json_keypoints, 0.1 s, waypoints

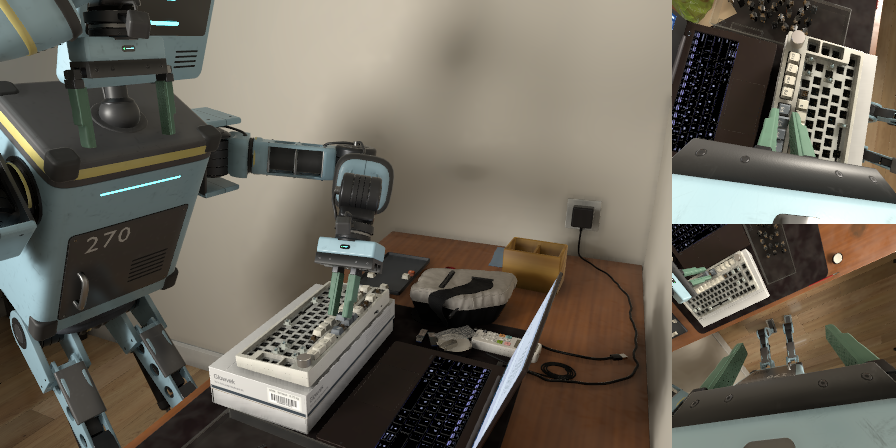R 400 -149 1216, 1 0 -100, 0 -100 0, 110. L 555 106 887, 13 -49 -86, -98 -18 -5, 16. Base. Camera 1073 -561 1319, -59 75 -31, 79 61 -2
{"right": {"points": [399.1, -149.3, 1335.9, 400.1, -84.0, 1216.0, 400.1, -214.0, 1215.8]}, "left": {"points": [538.9, 164.2, 990.4, 537.1, 102.7, 885.8, 572.5, 109.1, 887.6]}, "base": [0.0, 0.0, 0.000]}

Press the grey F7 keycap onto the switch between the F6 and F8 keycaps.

{"right": {"points": [399.6, -149.2, 1336.1, 399.7, -84.1, 1216.1, 399.8, -214.1, 1216.1]}, "left": {"points": [537.9, 163.5, 989.4, 537.8, 102.6, 884.6, 572.1, 109.2, 886.5]}, "base": [0.4, -0.6, 0.000]}
